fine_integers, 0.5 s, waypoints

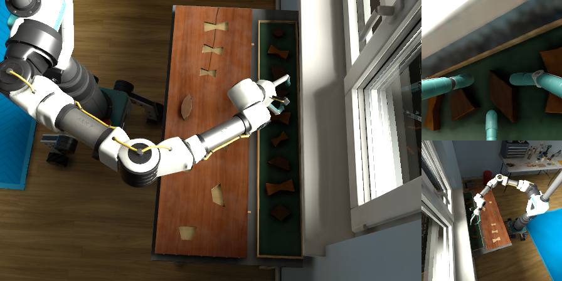R 764 69 40, 39 49 -78, -49 -60 -63, 53, tips 0 -33 199, 29 16 199, -29 17 199. Base. Camera 660 -573 1377, -6 30 -95, 98 22 0
76425,6939,4007,-23403,8262,-2899,5344,0,-3290,19934,2867,1636,19916,-2903,1661,19936,0,0,0

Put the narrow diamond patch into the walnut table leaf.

76687,7184,3030,-23391,8266,-2933,5209,0,-3183,19934,2760,1577,19916,-2881,1638,19930,5,7,1
